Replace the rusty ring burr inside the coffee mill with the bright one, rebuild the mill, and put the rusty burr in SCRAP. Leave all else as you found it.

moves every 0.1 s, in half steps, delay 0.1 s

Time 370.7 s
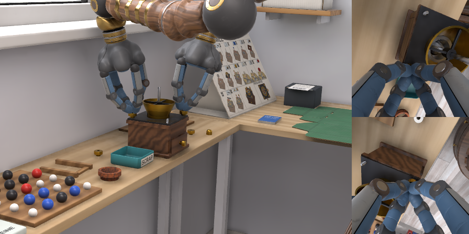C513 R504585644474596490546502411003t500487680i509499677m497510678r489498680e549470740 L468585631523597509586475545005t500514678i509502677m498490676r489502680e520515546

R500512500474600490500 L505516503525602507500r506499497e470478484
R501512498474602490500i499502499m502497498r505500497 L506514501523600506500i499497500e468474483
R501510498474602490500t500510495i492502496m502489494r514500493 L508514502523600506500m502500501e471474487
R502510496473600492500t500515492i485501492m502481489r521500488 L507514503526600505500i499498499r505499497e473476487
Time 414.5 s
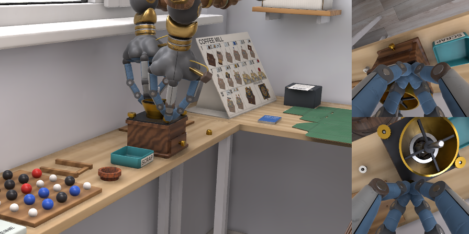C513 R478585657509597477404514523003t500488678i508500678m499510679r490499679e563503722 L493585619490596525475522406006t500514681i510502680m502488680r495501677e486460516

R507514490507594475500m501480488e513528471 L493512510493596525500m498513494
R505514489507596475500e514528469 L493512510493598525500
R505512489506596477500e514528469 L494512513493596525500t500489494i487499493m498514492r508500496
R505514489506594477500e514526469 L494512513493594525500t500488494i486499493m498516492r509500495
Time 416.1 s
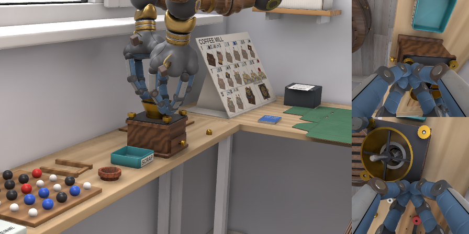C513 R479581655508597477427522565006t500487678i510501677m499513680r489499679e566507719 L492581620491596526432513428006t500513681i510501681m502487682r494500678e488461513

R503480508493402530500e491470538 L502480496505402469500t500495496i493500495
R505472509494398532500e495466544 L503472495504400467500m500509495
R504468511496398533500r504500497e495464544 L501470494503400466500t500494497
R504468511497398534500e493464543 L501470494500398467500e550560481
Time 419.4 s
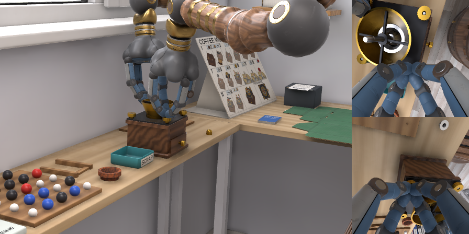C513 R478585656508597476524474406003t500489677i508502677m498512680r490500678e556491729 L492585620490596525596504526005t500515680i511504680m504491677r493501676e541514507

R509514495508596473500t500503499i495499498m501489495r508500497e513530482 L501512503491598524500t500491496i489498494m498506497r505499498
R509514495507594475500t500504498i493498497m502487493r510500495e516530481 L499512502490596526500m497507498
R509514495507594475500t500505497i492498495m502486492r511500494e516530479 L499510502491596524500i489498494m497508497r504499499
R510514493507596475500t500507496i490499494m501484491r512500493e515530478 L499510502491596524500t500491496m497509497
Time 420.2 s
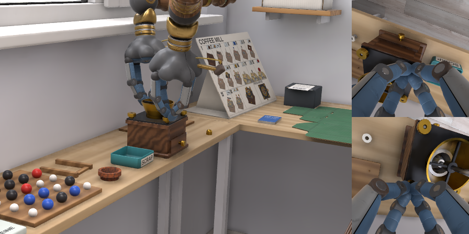C513 R478585656508597477405500469004t500488678i508501677m499511680r490499678e563502723 L493585620490596525531527409006t500514680i510503680m503489680r495501676e501479506

R509514491505596474500t500511494i485499491m501479488r517501490e513528471 L493512506493598525500t500490496m497511495r505499499
R507514490507596475500t500511493m501479487r518501489e513528471 L494512508492596527500m497512494
R507512490507596475500e512528468 L494512508492596527500e431416578
R507512490505596474500r518501489e513528466 L493512510493596525500
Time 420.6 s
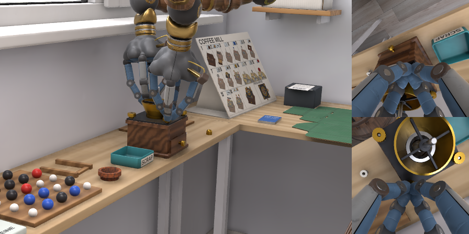C513 R478585657508597477410517540003t500488678i508500677m498511680r490499678e566507718 L493585619490596525457519411006t500514681i510503680m503488681r495500677e485458518

R507514490505594476500i485500491e513526466 L495512511493596525500
R507512490506596477500t500506497i493500496m502488493r511501494e513526466 L495512511492598527500
R505512489507598475500t500502499i499500499m502495497r505501497e511526466 L496512514492600527500
R505512489507598475500m502495497r505500497e509524467 L496510514492600527500e477456584
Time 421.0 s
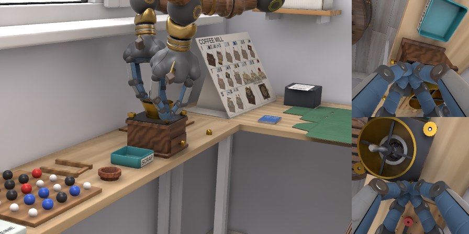C513 R478585656509597476456525586004t500488678i507500677m498511679r489499679e569512712 L493585619490596525411503454006t500514681i509503680m503488681r494500678e475440536

R504510491506596477500t500502499i500500499m501494497e511520467 L496508514491596524500t500489494i487497493m497514493r508500496e491484544
R504506491506584478500e509518471 L499504513492584523500t500488493i485497492m497515492r509500495e498502514
R503492493503550488500i499500500e503510484 L499492513498550514500t500487493i484497491m497517491r510500494e502506492
R505480494499510497500 L499480511503512503500i483498490m497518490r511500493e509516462
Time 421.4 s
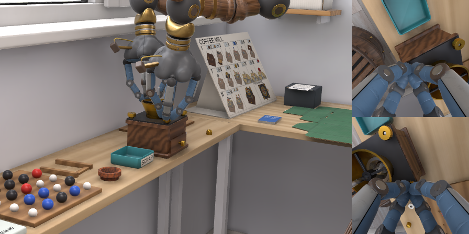C513 R479584656509597476521521595006t500487679i509501677m499513680r489499679e571515708 L492584619490596525403486517006t500513681i510502681m503488681r494500678e473436540

R503482497496468509500t500502498 L502482510506470492500t500486493i481499489m497520489r512501493e519540431
R505490498492438516500 L503488508507440485500t500486492i479499488m497522488r513501492e527562427
R504496500493424519500 L505496503508426482500t500485491i479499487m497522487r515501491e534570427
R502498501493416521500 L504498502510416478500t500484490i478499486m497523486r516501490
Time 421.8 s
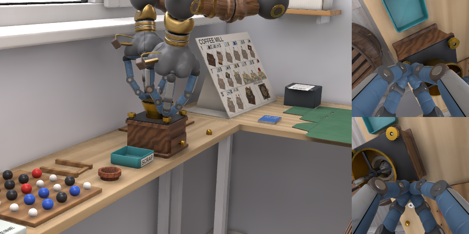C513 R479582655509597476489525596006t500486678i509500678m498512680r489499679e570513711 L492582620490596525401493488005t500512681i510501681m503488681r495499677e479448525

R501498503492408523500 L502498501509408476500m497524486r517501490
R503494503490404526500e487476534 L502494501508404473500t500487493i482499489m497519489r512501493
R504486506491402529500r504500498 L503488499508402473500t500494497i492498496m498509495r502501499
R505478509495400531500 L502478496505402469500r502502499
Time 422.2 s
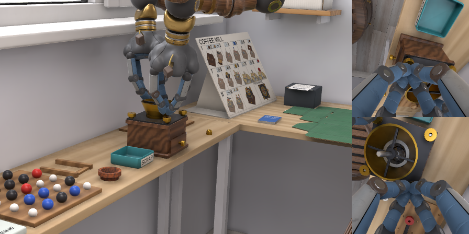C513 R479580655507597476419519555006t500486678i509500678m498512680r489499679e568509718 L492580620492596525443516420005t500513681i510501681m503488681r494499678e492467509

R505472509496398533500e493468543 L501472494504400467500t500494496r502502498
R504468511497398534500e493462548 L501470494501398465500t500494496i492498495m499509495
R504468511498398532500e492464545 L500472496501398465500
R505476509500400529500i498500499e489464539 L500478496499400469500r503501498e553562491
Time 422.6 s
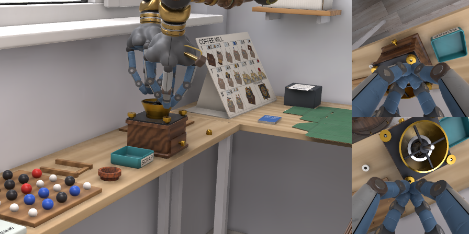C513 R479575657501597477401498489006t500486678i509500678m498512680r489499679e568502729 L492574618498597523512523403007t500514681i510501681m502487681r493500677e506482501

R504484506502406525500e485462533 L502484496497408474500
R503492503501440516500e487474518 L503492499498442486500t500494497
R502498501499478506500 L504498502500480496500r502501499
hold
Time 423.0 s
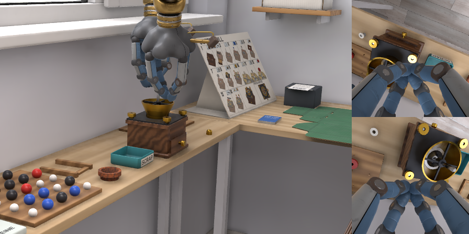C513 R479572658498597478424484437006t500486678i509500678m498512680r489499679e566496734 L492572617501597523564516425007t500514680i510501680m502487681r493500677e514490501

L502500501500500500500m500508495
Li493499496r502500499
Lt500495497
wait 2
Lt500495497m500508496
hold
R503502499500478504500 L504502502500478496500
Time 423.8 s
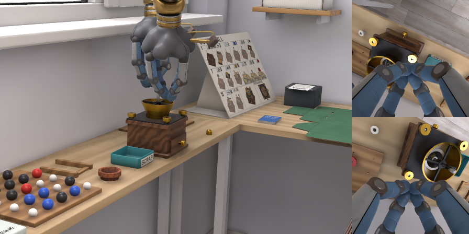C513 R479572658498597477424484437006t500486678i509500678m498512680r489499679e566496734 L492572617502597523564516425007t500514680i510501680m503487681r493499677e514490501

R503506499499440511500 L503508503499440488500
R502512496500416515500 L503514503500416485500
R501518494500410515500e465466504 L505520504502410486500r501501499
R503524495498410514500e463468498 L504524506503410488500
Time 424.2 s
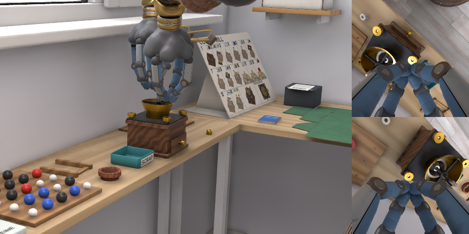C513 R479574657501597477463479410006t500486678i509500678m498512680r489499679e561491735 L492574618500597524593509464008t500514680i510501680m503487681r493499677e527504503

R500524496496412514500 L503526508505412489500
R500524496494414513500 L505526509506414487500
R501522494493414515500 L506522507507414485500
R501516494492412518500e476484491 L505516504508412484500
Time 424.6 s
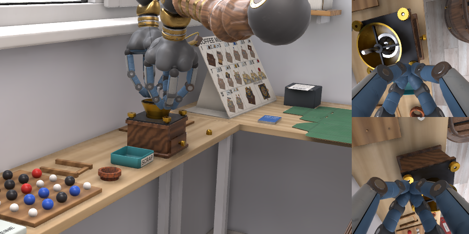C513 R479580656507597476530475408006t500486678i509500678m498512680r489498679e555487733 L492580620493596525595498531007t500514680i510501680m503487681r493500677e548519511

R503510497492412518500e478480494 L503512503508412484500m500507496
R502504501493412521500e483482499 L504506502507412479500
R502502501492412523500r504501498 L504502502508412477500t500496497
R502510501494438517500 L504510502505438485500e527516528
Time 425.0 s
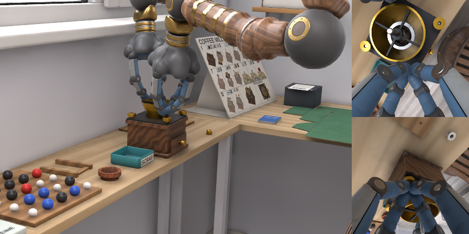C513 R479583655509597476585479451006t500486678i509500678m498512680r489499679e551483733 L492582620491596526552482583008t500514680i510501680m503487681r493500677e564528522

R502524501498476508500 L503524499i494500496e487494494
R503524499503522495500e514536480 L501524498497524507500e458480472
R502514496506566483500t500503499i499499500r505501498e523548478 L504520502494566517500
R502514496506586478500t500508496i492499496m501486492r512501493e520540481 L502516505493586521500
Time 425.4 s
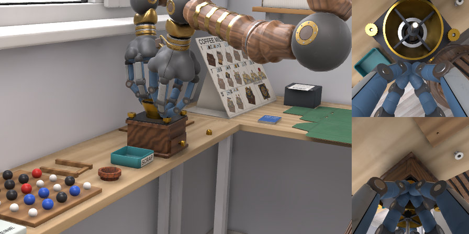C513 R479585655509597476583479447006t500487678i508500676m498512680r489499679e554488730 L492585620489596526555484582005t500516680i511504680m504491677r493502677e557524516

R503514497508586477500t500509496i491500495m501484491r513501492e514530484 L500514504491588520500m498502499r501499499
R505514498508584477500i490499495m501483490r514501492e511526485 L500514504493584521500i493498496e436466471
R508514497506586477500t500505498i495499498m501488494r509500496e513526486 L500514504492586523500e436460472
R508514497506590477500t500504498i496499498m501490494r508500496e515528483 L501512503491590524500i494498497m497501500r500499500
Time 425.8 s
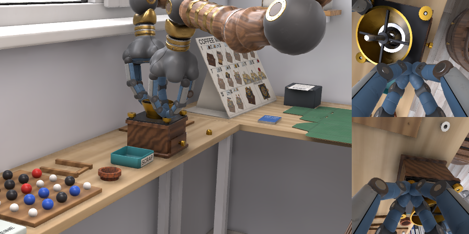C513 R478585656508597476529474408004t500488678i508501676m498512680r490500678e557493729 L492585620490596525595502532005t500516680i511504680m504491677r493502676e542515507

R509514495507592475500i495499498m502489494e514528480 L501512503491594524500t500492496i491498495m497505498r504499499
R509512495507594475500t500505498i494499498m502487493r509500495e514528480 L498512504491596524500t500491496i490497495m497506498r504499499
R509512495508596473500t500506497i493499496m502486492r510500494e515530478 L498512504491598524500t500490496i489497495m497507498r505499499
R510512493508596473500t500507497i491499496m501485492r511500494e514530475 L499512502491598524500m497508497
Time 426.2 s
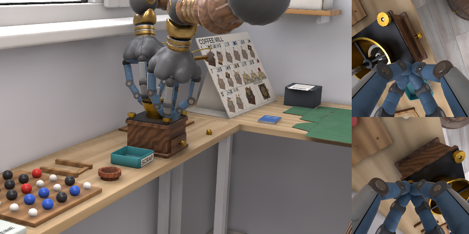C513 R478585656508597476466480408005t500488678i508501677m499513680r490500678e560498726 L492585620490596525594518470006t500515680i511504680m503490678r495502675e521499502

R510512493508596473500t500508496i490499494m501483491r513500493e514530475 L497512501490596526500t500490496m497509497
R510512493508596473500t500509495i489499494m501482490r514500493e514530474 L495512502490596526500i488498494m497510496r504499499
R509512491507596475500t500510495i488499493m501481489r515500492e514530474 L495512502490598526500r505499499
R509514491507596475500t500510494i487499492m501480488r516500491e515528472 L494512504492598527500t500490495m497511495
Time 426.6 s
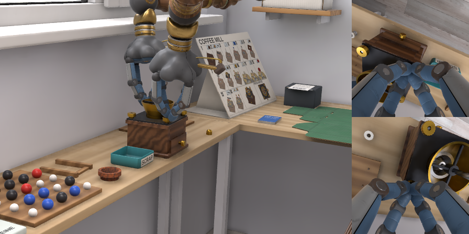C513 R478585656508597476411496455004t500488678i508501677m499512680r490500678e564503722 L493585620490596525545527415006t500514681i510503680m503489680r495501675e501479505

R509514491507596475500t500511493i486499491m501479487r517501490e514528469 L493512506492598527500t500491495m497510495r504499499
R507514490505596474500t500512493i485499491r518501490e512528468 L492512507492598527500t500490495i488497494m497511494r505499499
R507514490505596474500r518501489e512528468 L492512507491598524500
R507514490505596474500e513526466 L494512508491596524500
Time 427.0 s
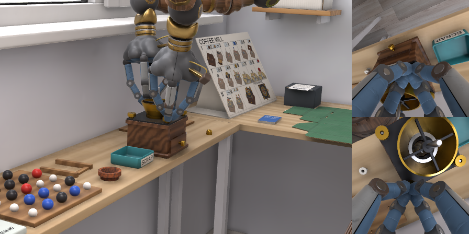C513 R478585657508597476408517535004t500488679i507500677m498511680r490499679e567509717 L493585619490596525462520410006t500515681i510503681m503489680r495501677e485459517

R507514490507596475500e513524466 L493512510492596527500
R505512489507598475500t500511494i487500492m502482489r517501490e511524466 L493514510492598527500t500489495m497512494r506499497
R505512489507598475500t500504497i497499498m501491495r507501496e511524466 L495512511492598527500
R505512489506596477500t500502499i501500500m501495497r505500497e511522466 L496510514492598527500e474450589
